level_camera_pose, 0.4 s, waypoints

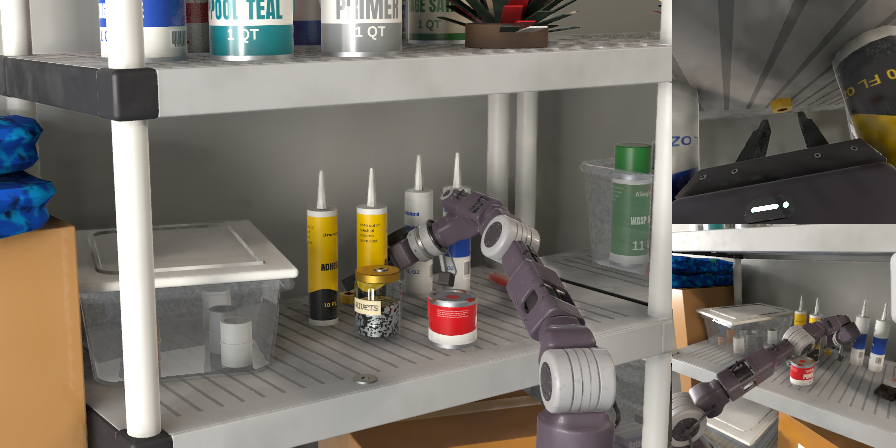R 33 520 2059, -78 51 36, -42 0 -91, 48. Camera 563, 0 20 98, 100 1 0
R508630765422551536458500409048

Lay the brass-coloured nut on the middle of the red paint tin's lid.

R505635766
